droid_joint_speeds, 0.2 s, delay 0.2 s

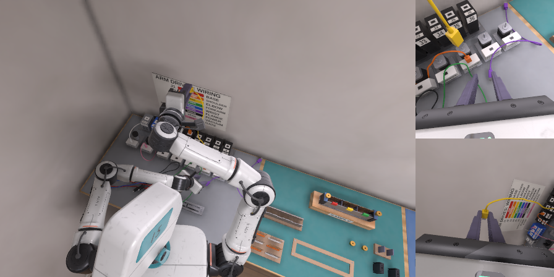R joints 148 15 -92 79 -105 92 158, 543 -91 680, 92 -18 -34, -33 6 -94, 17. L joints 88 4 -105 99 -124 56 65, 446 -144 76, 37 -39 -84, -69 -73 3, 38. Torso joints 388. Base. Camera 4 -145 1274, 51 -2 -86, 1 -100 3

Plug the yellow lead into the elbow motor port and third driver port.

[0.00, 0.00, 0.00, 0.00, 0.00, 0.00, 0.00, 1.00, 0.14, 0.70, 0.01, 0.33, 0.23, -0.65, -0.86, 0.70, 0.000, 0.000, 0.000, 0.00]
